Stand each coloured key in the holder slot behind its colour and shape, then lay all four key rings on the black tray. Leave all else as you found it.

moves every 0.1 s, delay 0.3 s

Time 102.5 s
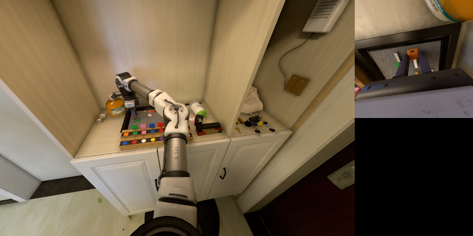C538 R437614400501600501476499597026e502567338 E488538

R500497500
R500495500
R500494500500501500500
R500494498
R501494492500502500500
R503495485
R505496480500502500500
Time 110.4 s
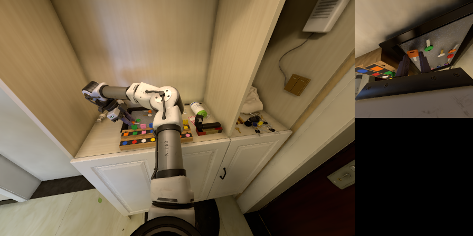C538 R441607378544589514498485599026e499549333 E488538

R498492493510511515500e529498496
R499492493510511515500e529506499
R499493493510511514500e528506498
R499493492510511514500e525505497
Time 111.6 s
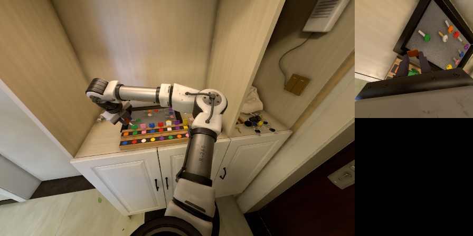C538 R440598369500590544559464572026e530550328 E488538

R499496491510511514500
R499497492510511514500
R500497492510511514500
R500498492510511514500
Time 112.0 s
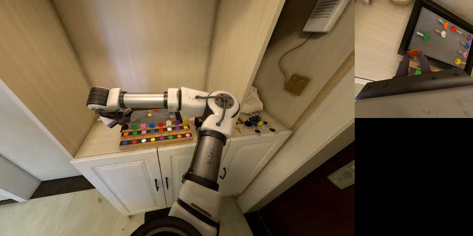C538 R439595365489580559578470555026e536551326 E488538

R500498493510511514500
R500499493510511514500
R500500494510511514500
R501500495509510513500
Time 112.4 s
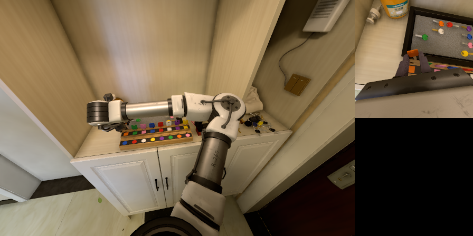C538 R439594362485569570589479540026e539552325 E488538

R501501496508509512500
R501501497507508510500
R501501498505506507500
hold
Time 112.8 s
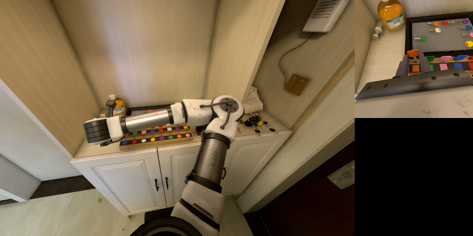C538 R439594360484556581597493524026e538555326 E488538

R500500500501501501500
hold
hold
R500501500498500499500
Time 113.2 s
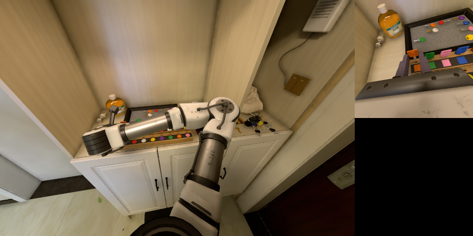C538 R440594359485550585599500517026e537556327 E488538

R500502499496500499500
R500502499495500499500
R500502499495500499500
R500502500
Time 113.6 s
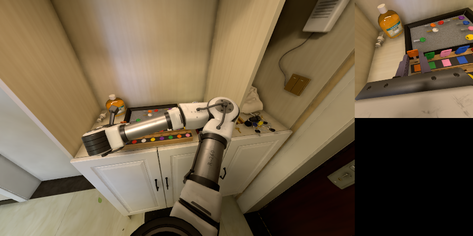C538 R440595359486551585599500517026e536556328 E488538

R499503500
R499504500
R500505500
R501507500
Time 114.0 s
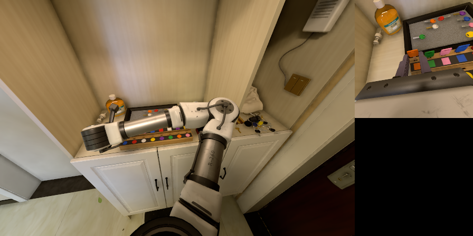C538 R440596359486556582599500517026e536557328 E488538

R500509500
R500510500
R500509500
R500507500
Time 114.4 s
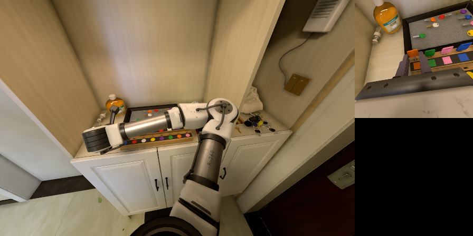C538 R440598359486556582599500517026e536558328 E488538

R500505500
hold
R500501500
hold
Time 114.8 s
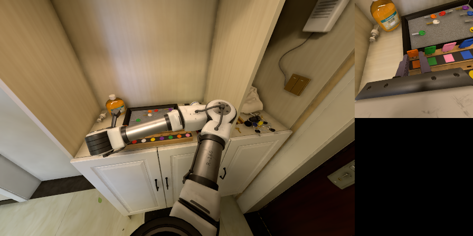C538 R439601359486556582599500517026e536559329 E488538

hold
R500501500500500500510
R500501500500500500508
hold
R500501500499500500500
R500498500498500500500
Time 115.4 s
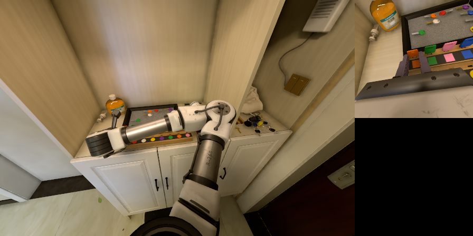C538 R439602359486555582599500517026e536559329 E488538

R500494500496500499500
R500490501493500499500
R500486501489500498500
R500482502485501497500
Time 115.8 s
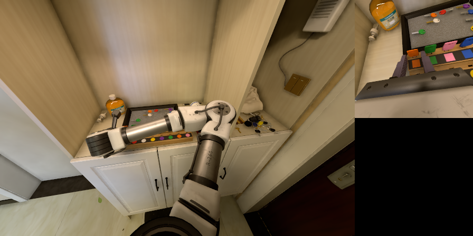C538 R439601359486557581599500517036e536559329 E488538

R500479503482500497500
R501480506482503500500
R504484510485508504500
R507490513488513507500
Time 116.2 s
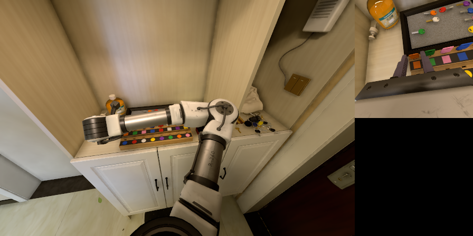C538 R439595359489570570599499516034e536557328 E488538

R511494516489514508500
R514497519489514509500
R516499521489515509500
R518501522489515508500
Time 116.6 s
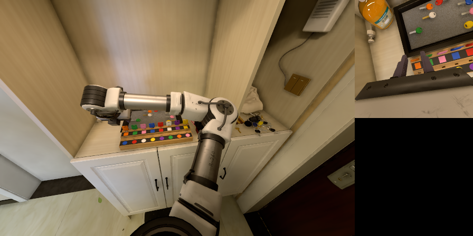C538 R442589365492584554600509501034e536558328 E488538

R519503523489514508500
R521505525489514508500
R522507526489514508500
R523508526488515508500
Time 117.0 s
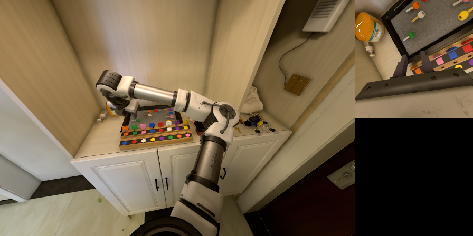C538 R448589372491590543596519481034e539562328 E488538

R523508526488515508500
R523509527489514508500
R523510528489514508500
R524510528489514508500
